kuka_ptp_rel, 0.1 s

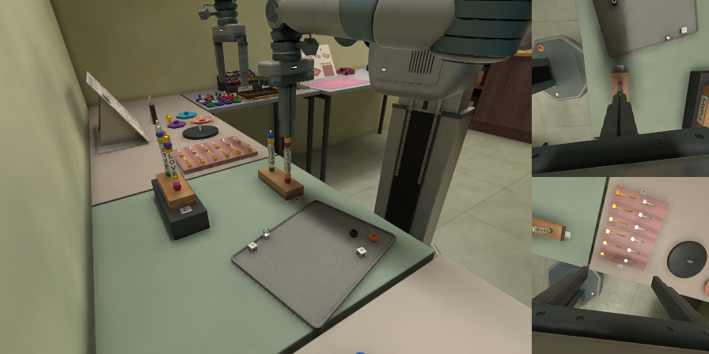R joints -19 126 14 121 116 -67 37, 459 -422 254, 0 0 -100, 0 -100 0, 128. L joints 90 8 -85 98 -89 95 -1, 531 -72 176, -1 0 -100, 100 -2 -1, 2. Torso joints 690. Base. Camera 970 408 400, -53 -70 -47, -78 62 -4

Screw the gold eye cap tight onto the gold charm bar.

L: PTP_REL {A1 0.15, A2 -0.17, A3 -0.19, A4 0.12, A5 -0.21, A6 0.13, A7 -0.21}
L: GRIP(0.0)
